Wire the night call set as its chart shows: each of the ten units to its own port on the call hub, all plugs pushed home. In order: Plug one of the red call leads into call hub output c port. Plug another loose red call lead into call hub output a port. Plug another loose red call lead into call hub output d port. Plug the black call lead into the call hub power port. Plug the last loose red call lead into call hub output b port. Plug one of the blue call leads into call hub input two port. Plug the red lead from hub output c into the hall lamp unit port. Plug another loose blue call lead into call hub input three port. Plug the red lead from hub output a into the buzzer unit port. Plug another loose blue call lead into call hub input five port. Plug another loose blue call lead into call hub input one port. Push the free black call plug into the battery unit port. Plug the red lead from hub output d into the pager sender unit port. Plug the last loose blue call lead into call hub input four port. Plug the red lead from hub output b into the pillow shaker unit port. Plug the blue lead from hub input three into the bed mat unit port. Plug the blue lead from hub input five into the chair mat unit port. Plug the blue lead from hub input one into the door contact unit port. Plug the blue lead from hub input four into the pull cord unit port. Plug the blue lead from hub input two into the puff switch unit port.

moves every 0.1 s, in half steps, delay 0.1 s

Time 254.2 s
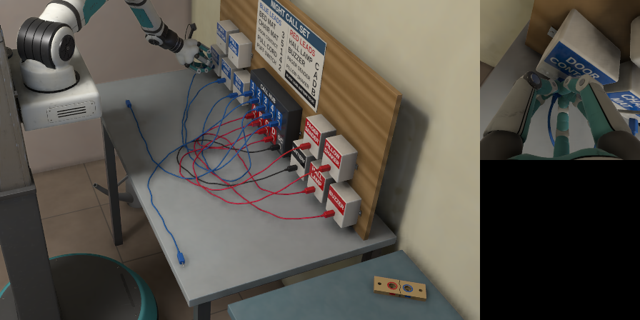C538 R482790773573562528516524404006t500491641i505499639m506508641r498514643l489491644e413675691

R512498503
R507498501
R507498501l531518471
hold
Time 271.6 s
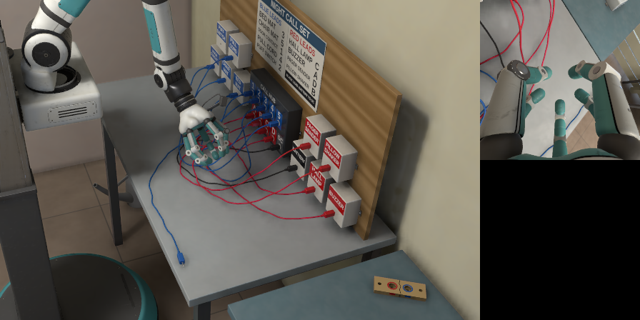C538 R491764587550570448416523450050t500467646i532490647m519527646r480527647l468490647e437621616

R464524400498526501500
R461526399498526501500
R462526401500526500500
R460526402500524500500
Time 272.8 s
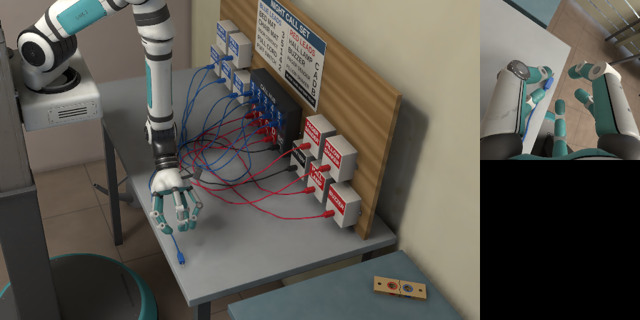C538 R472781539523570433403522489050t500467646i532490647m519527646r480527647l468490647e448635585

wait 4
R498500501
hold
hold
R498498501
hold
R500506496
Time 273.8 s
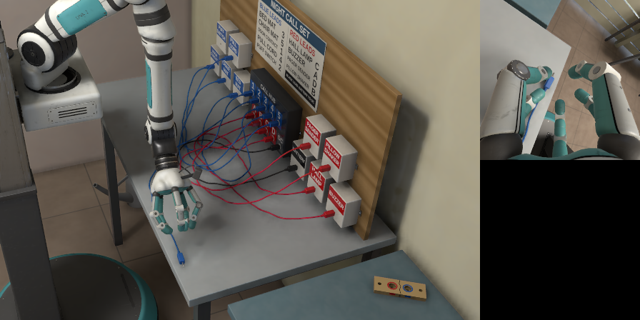C538 R472781540523570433403522489050t500467646i532490647m519527646r480527647l468490647e448635585

R503520486502502499500
R505536476
R507548471500502500500
R508552477500502500500
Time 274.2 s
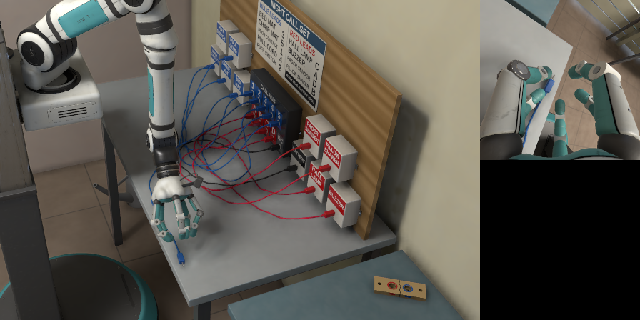C538 R473788535522571433403522491050t500467646i532490647m519527646r480527647l468490647e452642580

R503550488502502499500
R499540498
R496528502
R497516503500500500500t500503500i497501500m499498500r502497500l504501500
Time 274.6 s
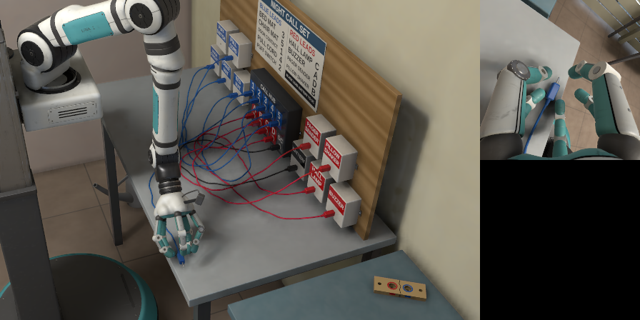C538 R474797534522571433403522492050t500467646i532490647m519527646r480527647l468490647e456651577

R497508503t500507500i493502500m497495500r505494500l507503500
R497506503t500510500i491503500m495492500r506492500l510504500
R497504503t500511500i489504500m493491500r506491500l511504500
R497502503t500511500i488504500m493491500r506491500l510504500
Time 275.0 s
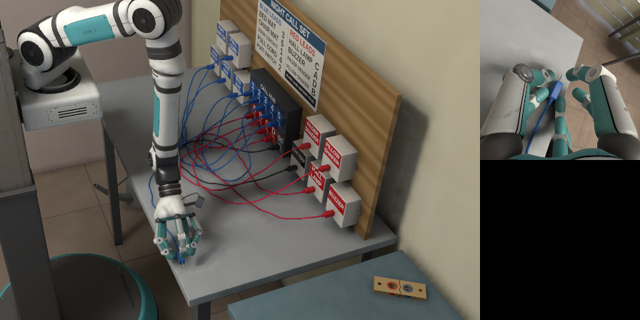C538 R474799534522571433403522492033t500476647i524492647m515520647r486520647l477492647e457652578

Rt500505500i495502500m497496500r500499500l501501500
Rt500504500i495502500m497496500
Rt500502499i496501498m498497498r502494497l506504497
R498494501t500509495i486504492m492489492r510484491l517507491
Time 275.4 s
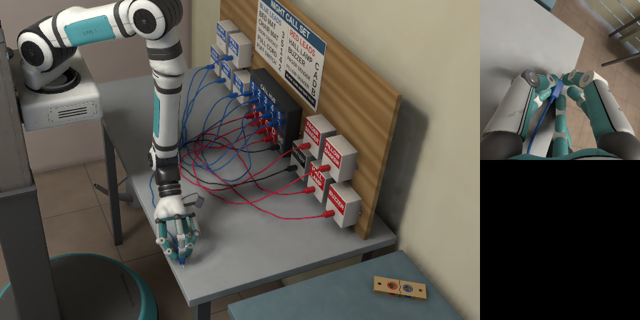C538 R473799534522571433403522492023t500483647i517495647m511515647r488519647l479492647e457653578

R498486501t500518488i474508481m485479482r518473481l530511480
R498476501t500517488i476508482m486480483r516474480l528512480
R497466503t500521483i472509474m483476475r517468470l533517469
R496460506i475508476l532518470
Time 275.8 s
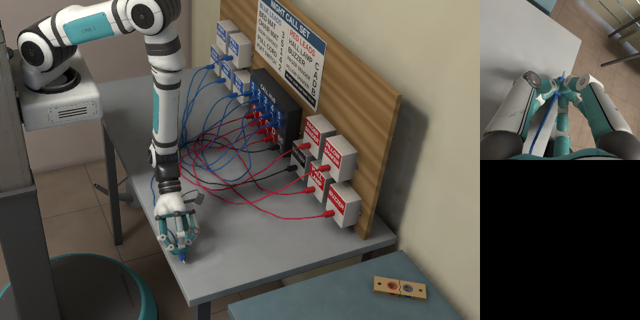C538 R473795535522571433403522492008t500490642i506498640m507508641r497514644l489491644e455648579

R496454506t500520485i476508477
R496464506t500519486i477507478
R497482503l531517471
hold
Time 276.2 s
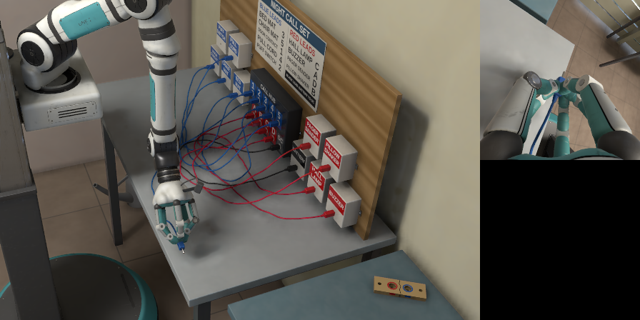C538 R473788536522571433403522492007t500491641i505499639m507508641r498514643l489491644e452642581

hold
hold
R497480514500496500500
R501460532499492498500
R505452557499488498500
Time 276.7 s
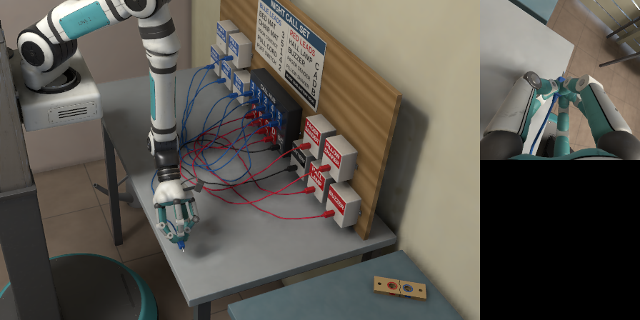C538 R473785538523571434403522490007t500491641i505499639m507508641r498514643l489491644e450638584

R510456574499484498500
R515462590499480498500
R517466595499480498500
R519470599499480498500
